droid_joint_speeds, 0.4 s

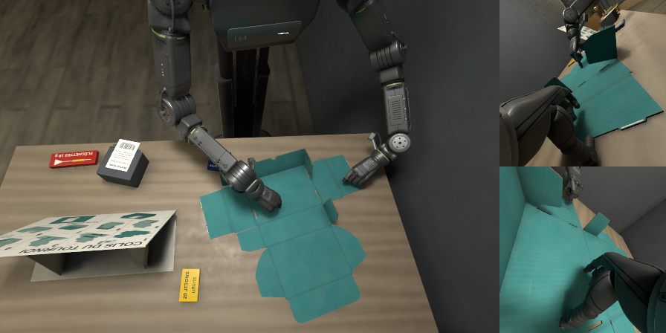R joints 13 15 -35 86 36 -54 -29, 456 -34 12, 2 1 -100, 56 83 2, 56, tips 13 -9 103, 12 83 105, 5 36 62, -9 34 55, -18 33 50. L joints 12 46 -32 69 111 -54 -96, 431 288 7, 9 -23 -97, -34 91 -25, 34, tips 12 -7 91, 13 -70 91, 5 -37 63, -8 -33 56, -18 -33 50. Torso joints 850. Base. Camera 675 -186 829, -41 13 -90, 23 97 4

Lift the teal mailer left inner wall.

[0.00, 0.00, 0.00, 0.00, 0.01, 0.00, 0.00, 0.49, 0.000, 0.000, 0.000, 0.000, 0.000, 0.000, 0.000, 0.000, 0.000, 0.000, 0.000, 0.000, 0.000, 0.000, 0.000, -0.02, 0.06, 0.00, 0.15, -0.02, 0.03, 0.12, 0.77, 0.002, -0.005, -0.001, 0.000, 0.000, 0.000, 0.000, 0.000, 0.000, 0.000, 0.000, 0.000, 0.000, 0.000, 0.000, 0.000, 0.000, 0.000, 0.000]
